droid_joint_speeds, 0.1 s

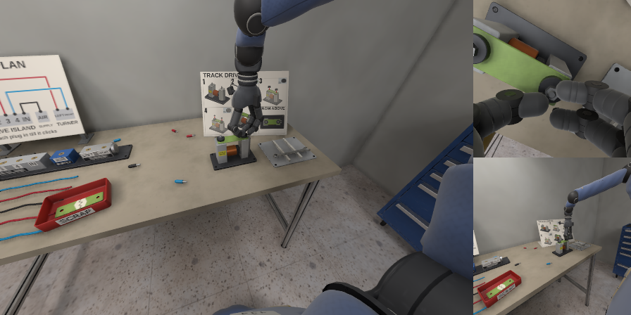R joints 148 31 -134 122 -58 36 -127, 628 -181 119, 0 0 -100, 48 -88 0, 3, tips 0 -15 159, 15 13 161, -15 9 159. Torso joints 459. Base. Head -14 40. Camera 137 -25 434, 74 -18 -64, -24 -97 0

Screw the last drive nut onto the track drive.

[-0.16, 0.08, 0.26, 0.01, -0.24, -0.06, 1.69, 1.00, 0.000, 0.000, 0.000, 0.000, 0.000, 0.000, 0.000, 0.000, 0.000, 0.002, 0.000, 0.000, 0.00, 0.00, 0.00]
